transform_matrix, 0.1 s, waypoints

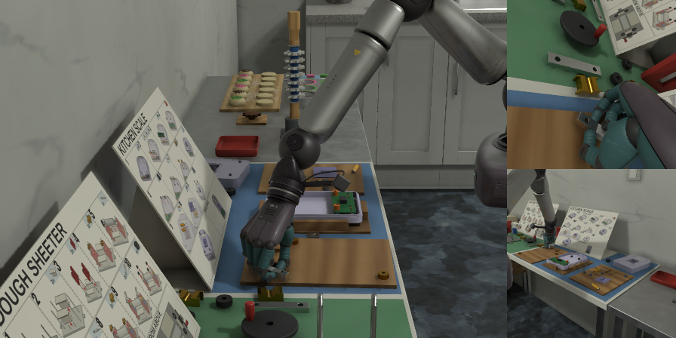R 462 454 3, 0 1 -100, 24 97 1, 2, tips 18 34 106, 19 58 107, 7 43 70, -10 40 62, -21 39 56. Base. Camera 60 1636 641, 33 -89 -33, -94 -34 -2
matrix: -0.970 0.243 0.004 0.462 0.243 0.970 0.006 0.454 -0.002 0.007 -1.000 0.003; gripper: 0.002; thumb: 0.018 0.034 0.106; index: 0.019 0.058 0.107; middle: 0.007 0.043 0.070; ring: -0.010 0.040 0.062; little: -0.021 0.039 0.056
base: 0.000 0.000 0.000

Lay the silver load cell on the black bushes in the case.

matrix: -0.967 0.255 0.004 0.462 0.255 0.967 -0.003 0.453 -0.004 -0.002 -1.000 0.002; gripper: 0.000; thumb: 0.018 0.038 0.104; index: 0.019 0.052 0.105; middle: 0.007 0.043 0.068; ring: -0.010 0.040 0.061; little: -0.020 0.040 0.055
